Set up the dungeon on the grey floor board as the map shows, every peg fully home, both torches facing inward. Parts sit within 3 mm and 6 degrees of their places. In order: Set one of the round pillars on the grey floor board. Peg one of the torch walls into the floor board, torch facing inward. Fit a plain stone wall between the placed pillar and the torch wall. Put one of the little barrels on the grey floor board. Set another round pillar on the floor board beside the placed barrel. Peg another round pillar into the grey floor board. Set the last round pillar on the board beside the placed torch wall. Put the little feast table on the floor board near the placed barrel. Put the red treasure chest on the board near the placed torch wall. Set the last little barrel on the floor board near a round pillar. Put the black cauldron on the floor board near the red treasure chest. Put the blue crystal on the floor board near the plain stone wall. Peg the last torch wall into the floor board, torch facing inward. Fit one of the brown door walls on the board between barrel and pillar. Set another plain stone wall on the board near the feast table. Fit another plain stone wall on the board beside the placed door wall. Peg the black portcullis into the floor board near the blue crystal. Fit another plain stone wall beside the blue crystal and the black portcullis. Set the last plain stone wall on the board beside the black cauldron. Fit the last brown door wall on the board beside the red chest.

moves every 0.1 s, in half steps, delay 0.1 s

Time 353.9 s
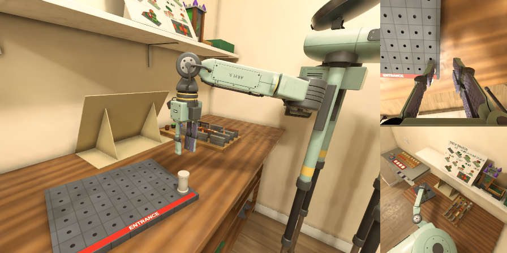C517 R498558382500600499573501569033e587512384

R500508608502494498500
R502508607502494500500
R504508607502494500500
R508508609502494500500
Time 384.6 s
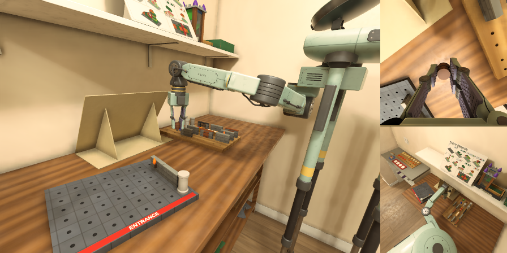C517 R488559445500600500593500536024e566512402

hold
hold
B500502501
B500505504
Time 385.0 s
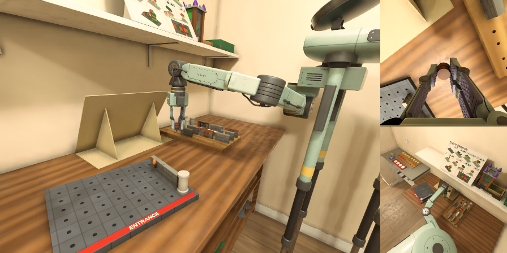C517 R488559444500600500594500535024e566512402

B500511508
B501517513
B502522517
B502527521
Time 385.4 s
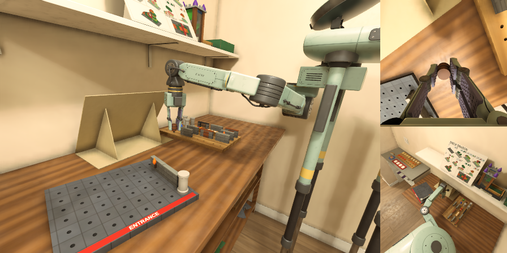C517 R484559437500600500593500537024e563512396

B502531524
B502535526
B502538528
B502540530
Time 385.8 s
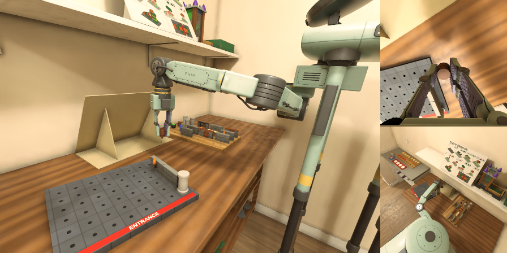C517 R473559415500600500590500544024e555512380

R500500500 B502541532
B502541532
B503541531
B503539530
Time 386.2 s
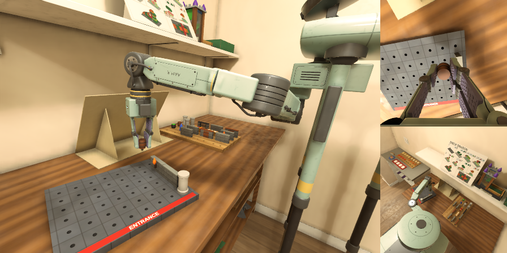C517 R461559384500600500585500552024e546512357

B502539529
B502536527
B502533525
B502528522
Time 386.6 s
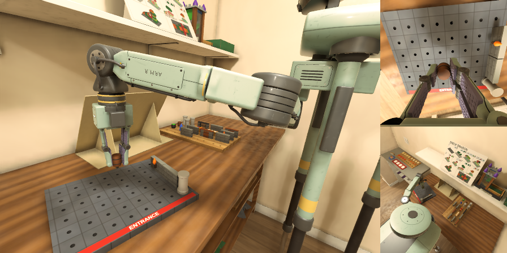C517 R452559354500600500580500560024e539512335

B501524519
B501519515
B501513510
B501507505
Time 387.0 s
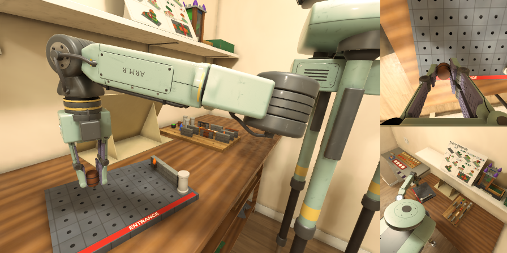C517 R448559334500600501576500564024e536512320

hold
hold
hold
hold
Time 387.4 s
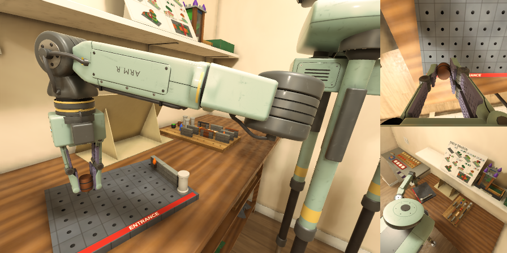C517 R447559331500600500576500565024e535512317

hold
R498504496
R499508492500498500500
R499516494
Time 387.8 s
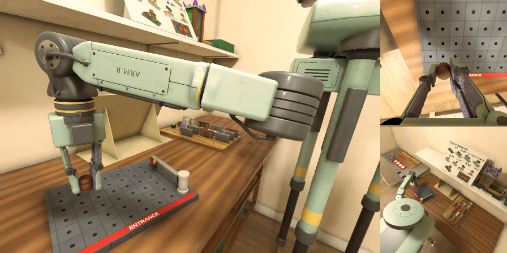C517 R447559330500600500576500565024e535512317

R500526498
R500538500
R500548500
R500552500
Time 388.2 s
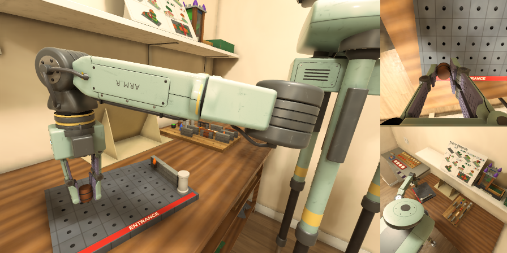C517 R447566330500600500575500566024e535515317

R500550500
R500542500
R500534498
R500524500
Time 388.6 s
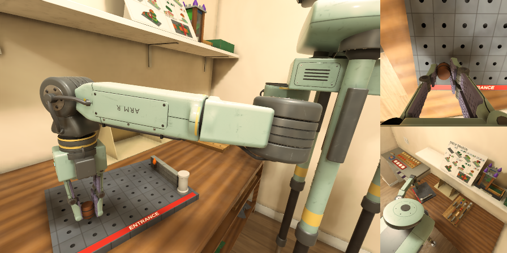C517 R447576330500600500575500566024e536520316

R500520500
R500518500
R500514500
R500508500
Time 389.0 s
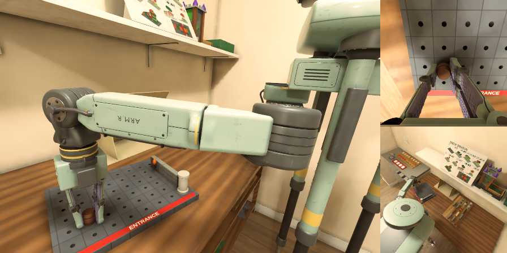C517 R447581330500600500575500566024e536522315

hold
hold
R500504500500500500510
hold
hold
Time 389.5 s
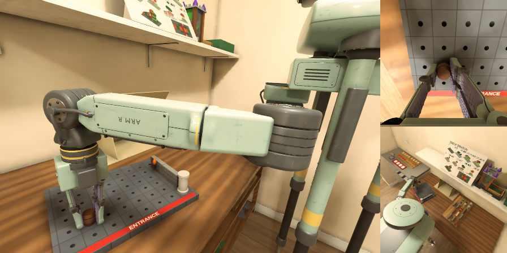C517 R447581330500600500575500566026e536523315

hold
R500492500
R500480500
R502458504
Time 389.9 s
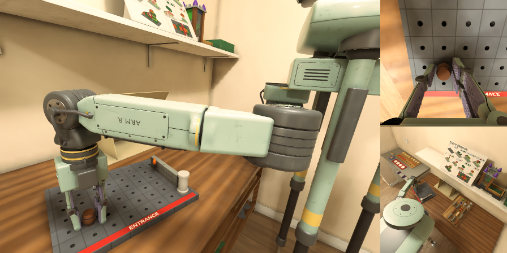C517 R447581330500600500575500566034e536523315

R503436512
R509430533500498500500
R520434562500496500500
R530454587500496498500
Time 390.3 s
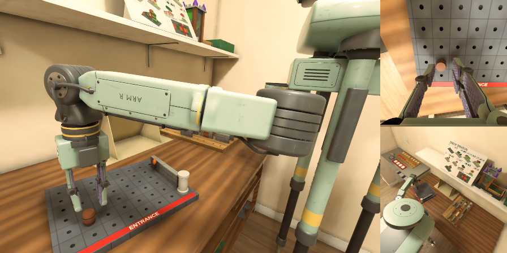C517 R448569333499600500575500566034e536516316

R535478598500496498500
R539494600500496500510
R541500600
R545500605502498498500
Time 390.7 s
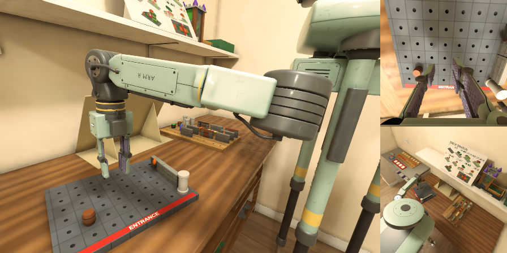C517 R455562353499600499573501569035e537511316

R547500603502496498500
R547500599
R549500601502496500500
R549502597
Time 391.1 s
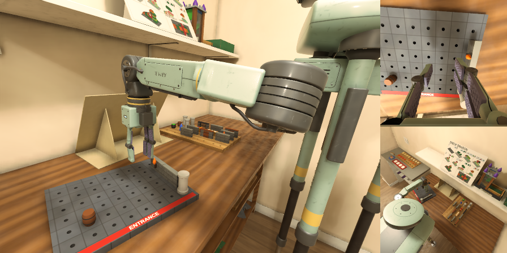C517 R466562376500600499571501570044e535508318

R551502597502498498500
R551500599502496498500
R551500597
R551500597500498498500e454488538
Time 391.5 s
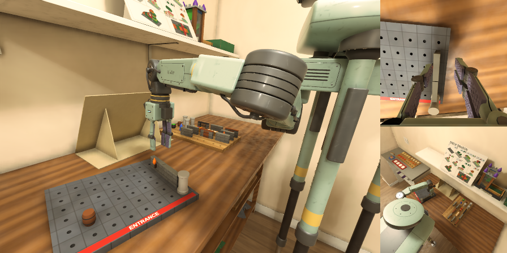C517 R477562397499600500569501572044e529505323

R549500597500496498500
R549500599502496500500
R549500599502496500500e442498559
R545500599e434514566
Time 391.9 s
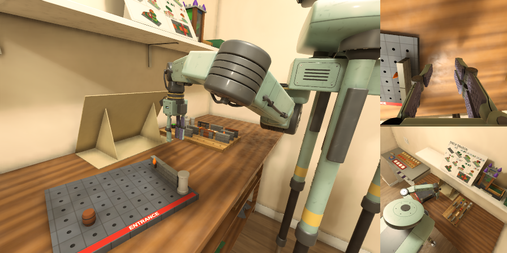C517 R489562419500600500567501574044e519501334

R543500602502498498500e435508578
R541500604502496500500
R537500604e445498595
R530500605500498500500e442518601
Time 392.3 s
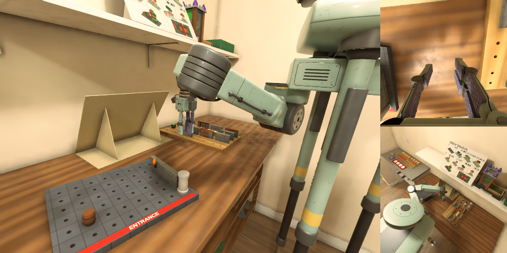C517 R498562441500600500565500576044e505500351

R524500607500496498500e452514606
R520500606
R516500608502496500500
R508500611
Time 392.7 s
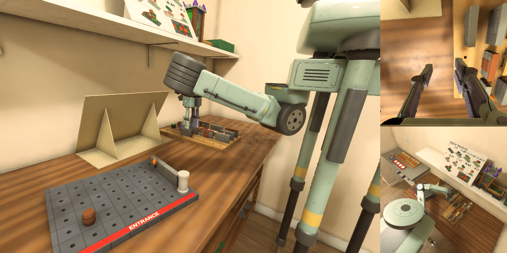C517 R505562465500600499564501577044e495502375

R498500608502498500500
R494500612502496500500
R488500609
R482502609502498502500
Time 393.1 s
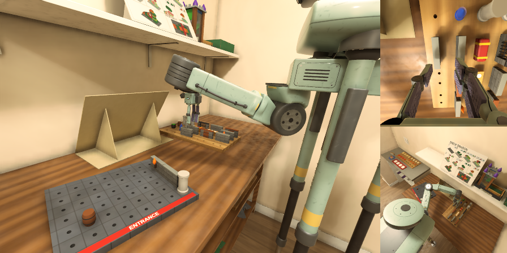C517 R506562489501600499562500579044e493501400

R478504608502496502500
R477506598
R476506584502498500500
R481510558
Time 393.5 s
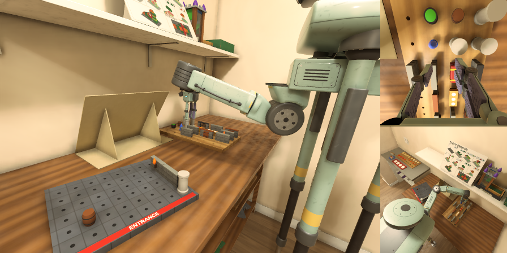C517 R502563513500600499560501580044e497504423

R487512537502498502500
R490510519
hold
hold
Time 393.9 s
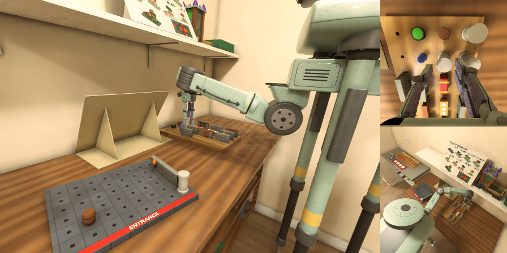C517 R500565522500600499559501581044e500507432

hold
hold
hold
hold
R498498502
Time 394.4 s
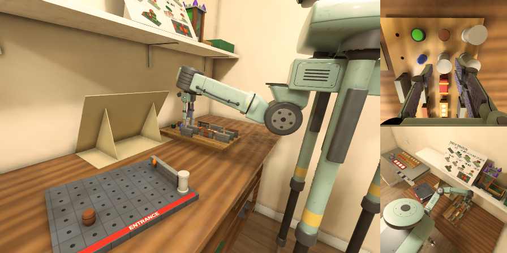C517 R499565522500600500559500581044e500507432

hold
hold
hold
R502514500
R502526500
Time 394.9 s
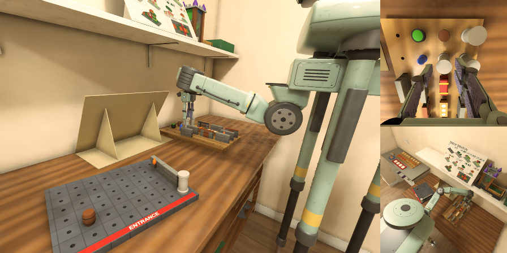C517 R499565522500600500559500581044e500507432

R502534500
R500534500
R500526500
R500514500
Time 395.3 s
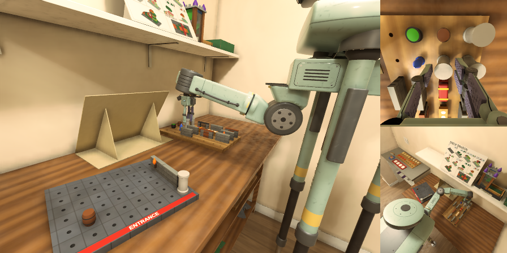C517 R500572522500600500559500581044e499510432

R500506498
hold
hold
R500500500500502500460
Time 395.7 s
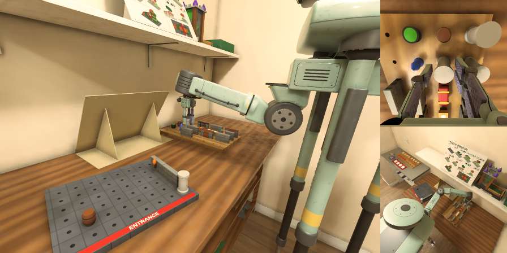C517 R500574522500600500559500581044e499511432

R500500500500502500460
R500500500500500500460
R500500500500498500461
hold
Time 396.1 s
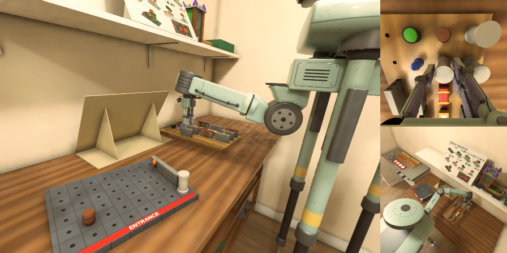C517 R500574522500600500559500581032e499511432

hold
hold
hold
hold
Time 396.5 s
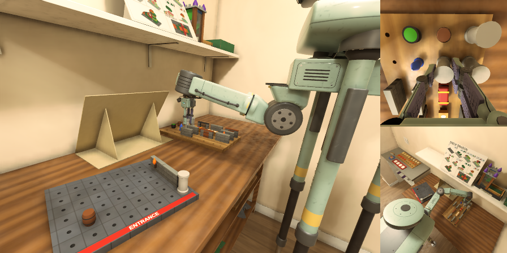C517 R500574522500600500559500581031e499511432

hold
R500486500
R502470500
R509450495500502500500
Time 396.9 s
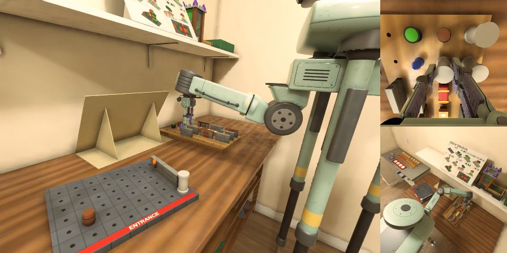C517 R500572522500600500559500581032e499510432

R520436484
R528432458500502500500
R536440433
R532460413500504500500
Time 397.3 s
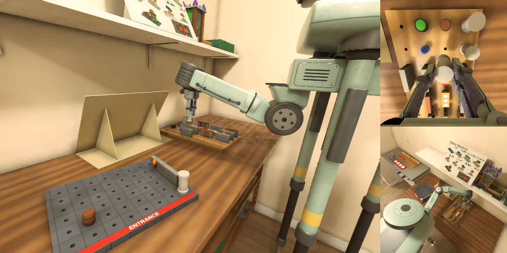C517 R504558516499600500560500580032e499503427

R523480404e480486410
R514492395498502498500e481494402
R506500392498502498500
R500502392498504498500
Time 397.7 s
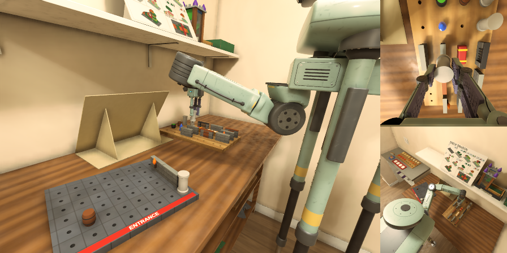C517 R509554494499600501562500579031e495498408

R496500395
R490500395498502498500
R486500394498504498500
R482502394
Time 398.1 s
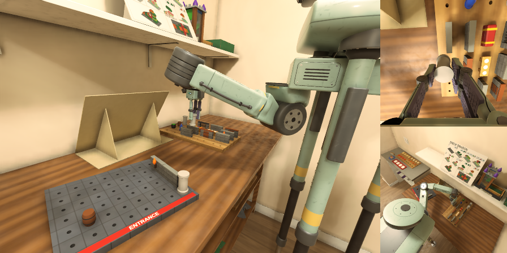C517 R507554471500600501564500577031e495498384

R480502394498502500500
R476500395498504500500
R472500395
R469500397498502500500e539532405
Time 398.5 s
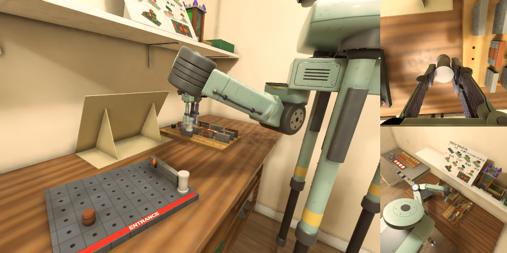C517 R502554448500600500566500575031e500501361

R469500401498502500500e542534412
R467502401498504500500e550528416
R467500401
R465500400500502500500e565508428
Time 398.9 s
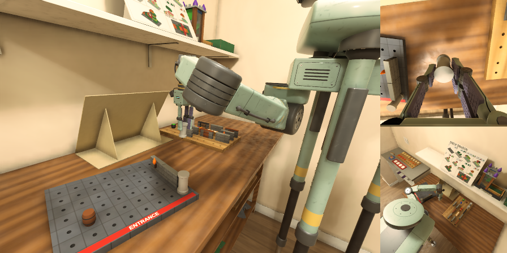C517 R495554426500600500567500574031e510507340

R463500402500504500500e570494436
R461500402e563504446
R461500404498502500500e556508455
R459500402498502500500e562488462
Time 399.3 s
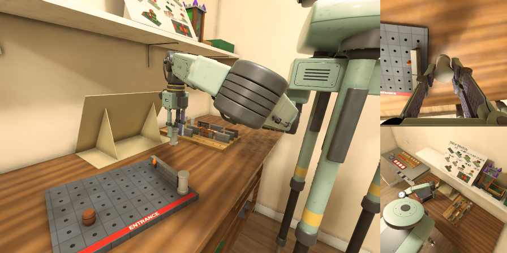C517 R486554404500600500569500573031e524509325

R459500404498504500500e557488467
R457498404
R458500406500502502500
R459500404500504502500e536496483
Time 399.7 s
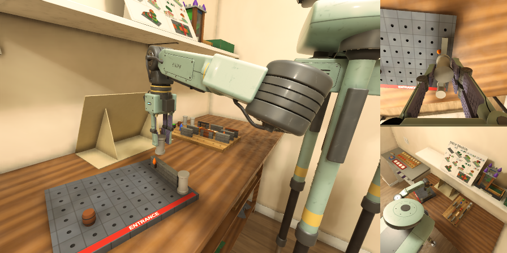C517 R477554383500600500570500571031e536509318

R457500404e533478491
R455498403498502500500
R455500403498502502500
R455500403500504502500
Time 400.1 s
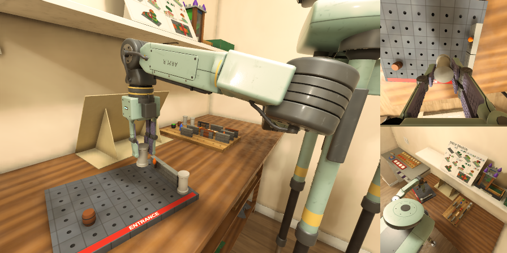C517 R467554361501600500572499569031e543508315

R455500403
R455500403498502500500
R455500403498504500500
R454500407498504502500
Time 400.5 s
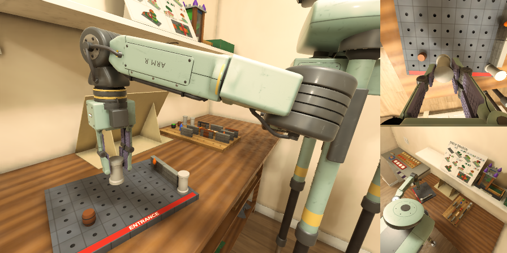C517 R457554339501600501574499568031e543510314

R456502412498502502500
R461502420498502502500
R468502435
R476502456
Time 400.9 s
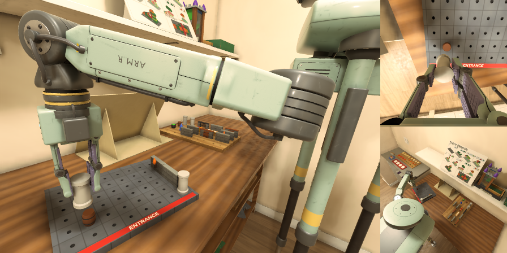C517 R449554321500600500575500566031e538511316

R484504474
R491502489
hold
R500500502500502500500
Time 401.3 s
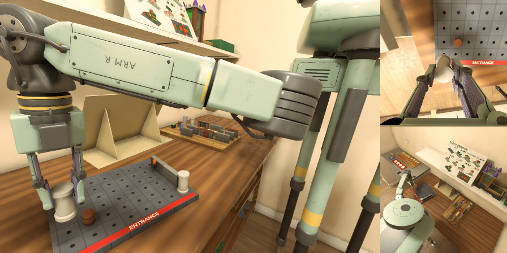C517 R446555315500600500575500566031e535512318

R500500502
hold
hold
hold
R500504500496500496500
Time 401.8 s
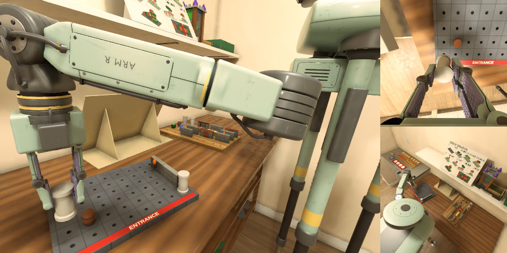C517 R446555316500600500576500565031e534512318

R502508500495500491500
R500518500
R500530500498500498500
R500546500
